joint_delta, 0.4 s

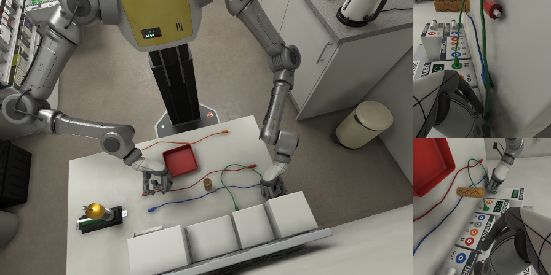R joints 40 55 -65 117 13 -41 -9, 652 -158 1027, 75 -17 -64, 15 99 -9, 9, tips 17 33 122, 18 70 123, 6 46 80, -11 44 71. L joints 26 40 -42 83 47 -15 -63, 755 273 893, 80 13 -58, -19 98 -5, 9, tips 17 -33 122, 18 -69 123, 7 -47 80, -11 -44 71. Torso joints 873. Base. Camera 870 1 1811, -44 7 -90, 25 97 -5

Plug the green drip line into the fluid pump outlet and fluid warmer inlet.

R501500500499501501500499t500500500i500499500m500500500r500500500 L506499485483516515493499t500500500i500500500m500500500r500500500 B500500500
